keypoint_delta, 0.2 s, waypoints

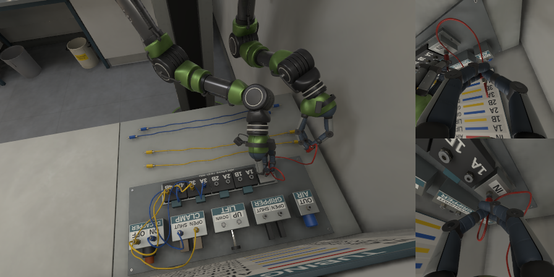R 162 612 217, 33 86 -38, 47 20 86, 0, tips 0 -2 141, 12 -2 143, -12 10 147. L 288 542 271, -2 72 -70, 92 -26 -30, 0, tips 0 3 142, 12 0 143, -12 -14 147. Base. Camera 707, -4 87 48, 100 5 0

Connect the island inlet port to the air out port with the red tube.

R497520501495499496499501504t500526482i500481487m500469483 L500500500500500499500500499t500488494i500506497m500517492 B500499500
